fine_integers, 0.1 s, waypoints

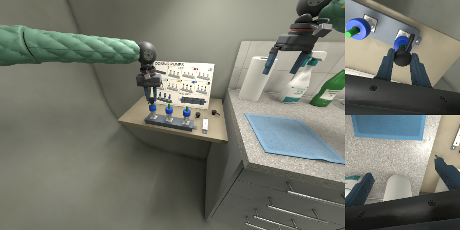R 598 -486 302, 0 0 -100, 0 100 0, 110. L 694 57 150, 0 0 -100, 18 98 0, 28. Camera 147 -10 428, 81 -6 -58, -8 -100 0
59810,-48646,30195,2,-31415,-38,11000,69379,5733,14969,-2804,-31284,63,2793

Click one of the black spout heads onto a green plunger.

59842,-48671,30169,-1,-31403,20,11000,69346,5737,13675,-3000,-31242,74,1829
